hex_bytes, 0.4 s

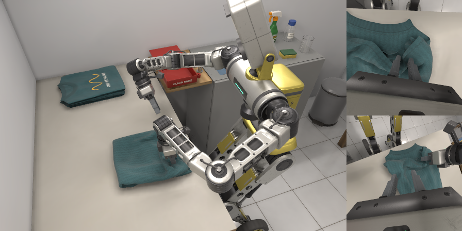R -77 808 913, 42 82 -39, 5 -45 -89, 38. L -8 925 731, 17 98 2, 13 0 -99, 21. Base. Camera 1748, -1 68 73, 100 1 0

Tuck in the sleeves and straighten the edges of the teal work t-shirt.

800800800800800800A88800800800800800800F29800800800
